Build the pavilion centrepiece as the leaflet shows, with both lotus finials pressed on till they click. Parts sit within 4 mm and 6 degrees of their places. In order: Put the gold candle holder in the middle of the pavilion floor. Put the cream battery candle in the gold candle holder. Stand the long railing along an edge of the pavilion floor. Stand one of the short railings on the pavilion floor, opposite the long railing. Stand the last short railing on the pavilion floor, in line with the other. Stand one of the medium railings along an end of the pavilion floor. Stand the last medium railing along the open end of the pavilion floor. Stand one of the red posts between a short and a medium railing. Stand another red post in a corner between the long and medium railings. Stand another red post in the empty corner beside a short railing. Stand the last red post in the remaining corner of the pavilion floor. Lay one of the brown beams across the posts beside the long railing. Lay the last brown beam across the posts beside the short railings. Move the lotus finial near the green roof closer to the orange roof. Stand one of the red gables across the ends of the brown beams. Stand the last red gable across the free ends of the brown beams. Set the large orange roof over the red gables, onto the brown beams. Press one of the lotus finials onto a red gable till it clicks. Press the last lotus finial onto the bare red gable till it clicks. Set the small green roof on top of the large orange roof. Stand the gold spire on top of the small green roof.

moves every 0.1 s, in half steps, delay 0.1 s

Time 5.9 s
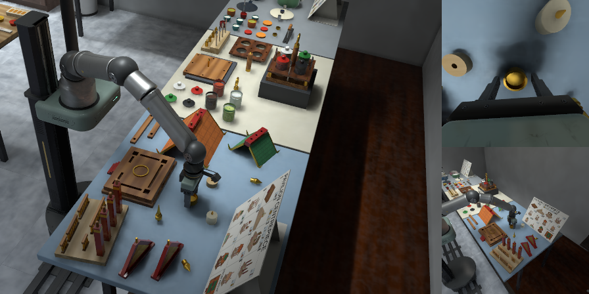C541 R505819534500600500468500405066e441717581

R500500500500500500460
R500500500500500500490
R500500500500500500490
R500500500500500500490
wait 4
R500478500
R493456505
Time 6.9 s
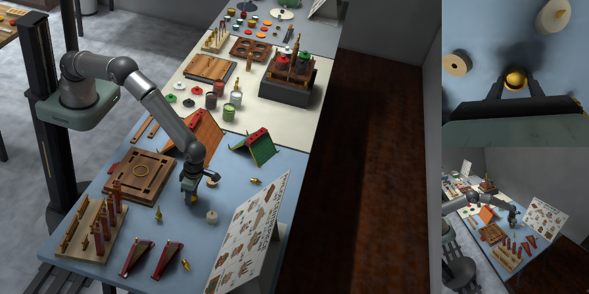C541 R505819534500600500468500405049e441717582

R466446518
R436454532
R418460541502498501500
R414466545
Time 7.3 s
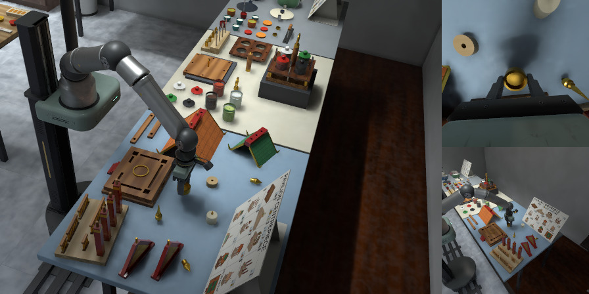C541 R496808538500600499468500405049e435705585

R412476548502498501500
R407482547
R406486549500498500500
R409490549
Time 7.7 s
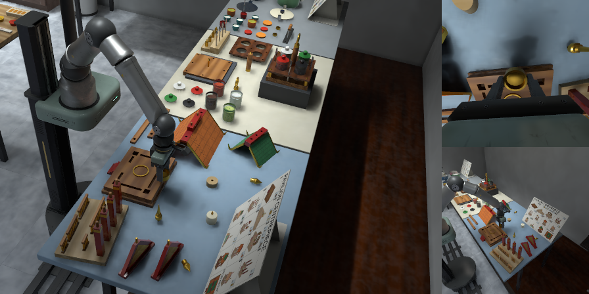C541 R476803549500600500469500405049e423689592

R414494545502498501500
R425498539e455466522
R451512527
R477524512
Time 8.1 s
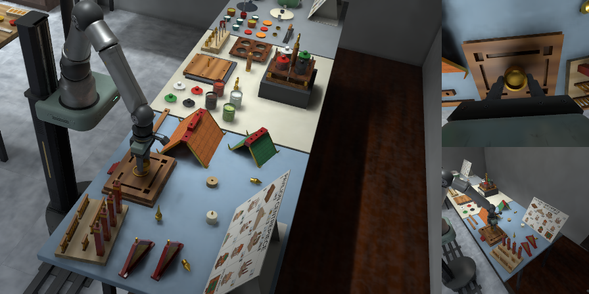C541 R458803558500600500470500405049e412679599

R495520503
hold
hold
hold
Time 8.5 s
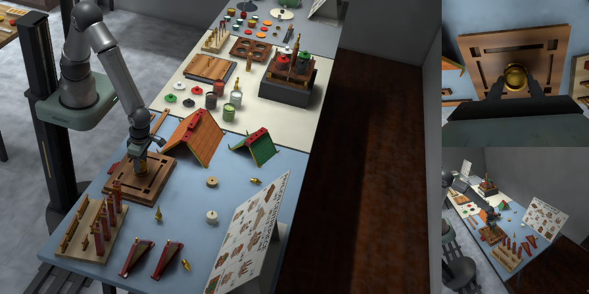C541 R457806559500600500470500404049e411679598

R498508499
R498516499
R501520498
R501520498
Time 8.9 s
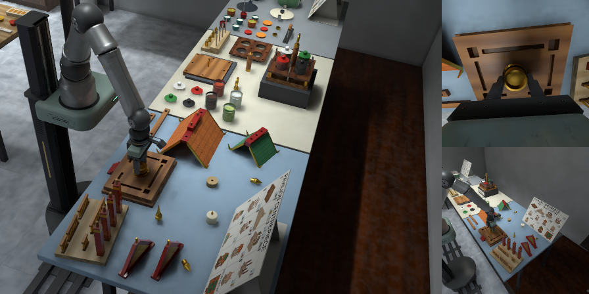C541 R457808558500600500470500404049e412680597

R500512500
hold
R500500500500498500500
hold
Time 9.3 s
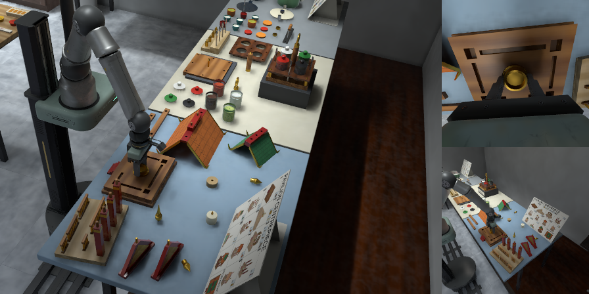C541 R457810558500600500470500404049e413682596

hold
R500500500500500500515
hold
hold
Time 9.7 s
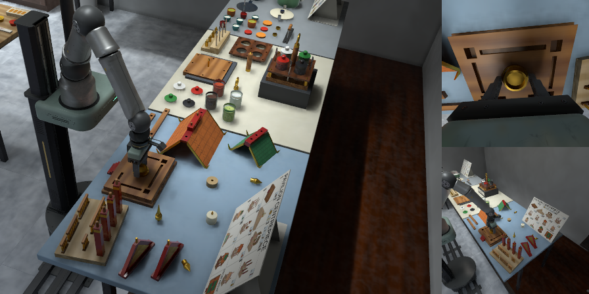C541 R457810558500600500471500404064e413682595

hold
R500498500
R500480500
R504458498
R518446489
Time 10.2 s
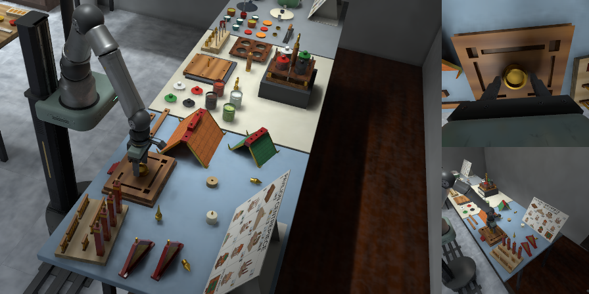C541 R457807558500600500471500404064e413681596

R535448474500502497500
R559470458498502493500
R575494446496500492492
R584506440496500492500
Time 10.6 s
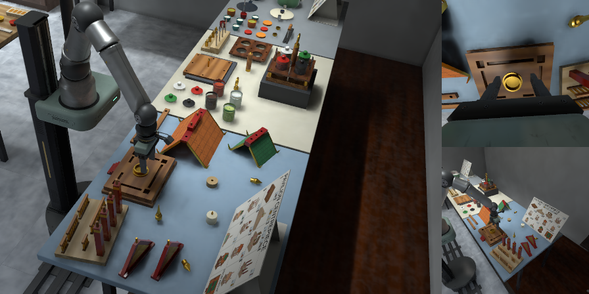C541 R466799552503600499470500405064e412680598

R584506440498502490500
R583506442498502490500
R584508440496500489500
R584506440495500490500
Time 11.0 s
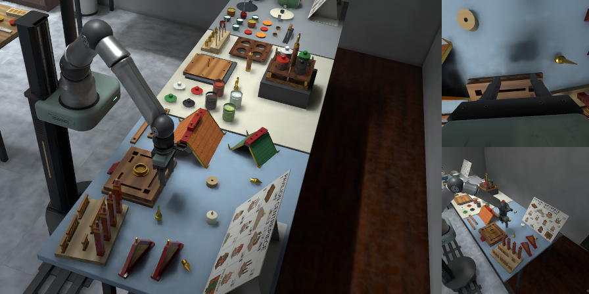C541 R485800539509600498470501405058e420690589

R583504439495502490500
R584506440496502489500
R584506440496500489500
R584506440495500490500
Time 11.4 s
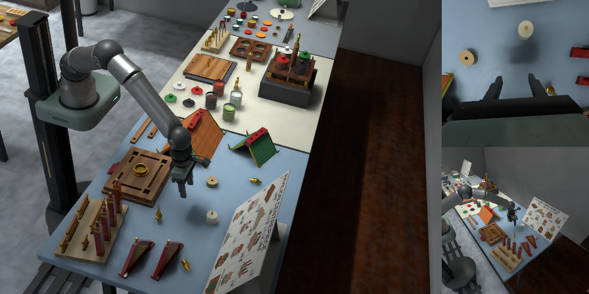C541 R503801526516599495469501405056e430703582

R584506440495502490500
R579508444496502489500
R568514450496500492500
R543522468497500495500
